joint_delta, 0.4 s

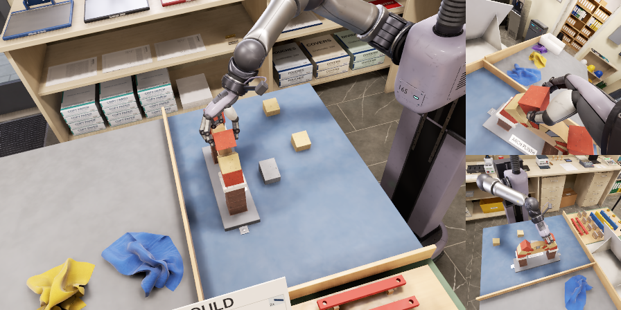R joints 129 26 49 73 -72 -46 63, 658 -89 252, 9 33 -94, 96 -27 0, 43, tips 12 11 104, 19 66 105, 5 66 105, -8 36 47. Torso joints 750. Base. Camera 898 499 868, -27 -63 -73, -86 49 -10

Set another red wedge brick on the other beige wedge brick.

R499500497503497505504485t502523495i499489498m500489497r500500500 B500500500
